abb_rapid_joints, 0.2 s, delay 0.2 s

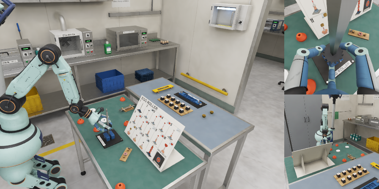R joints 23 31 132 10 -41 122, 452 -253 97, 63 -44 -64, -76 -53 -38, 42, tips 0 -26 147, 30 14 147, -24 15 143. Torso joints 262. Base. Camera 78 -1210 902, 49 73 -48, 83 -55 1
MoveAbsJ [23.4,30.9,132.4,10.4,-40.7,121.8], vmax, fine, tool0;
g_MoveTo 42.1;
Set_thumb [0.0,-25.9,146.6];
Set_index [29.6,13.7,147.0];
Set_middle [-24.4,14.9,143.4];
Set_torso [262.1];
Set_base [0.0,0.0,0.0];

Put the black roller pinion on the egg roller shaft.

MoveAbsJ [23.2,35.0,131.1,10.0,-44.0,122.4], vmax, fine, tool0;
g_MoveTo 25.7;
Set_thumb [0.0,-18.0,143.8];
Set_index [15.1,7.4,141.9];
Set_middle [-18.1,10.8,143.2];
Set_base [0.0,-0.1,0.0];
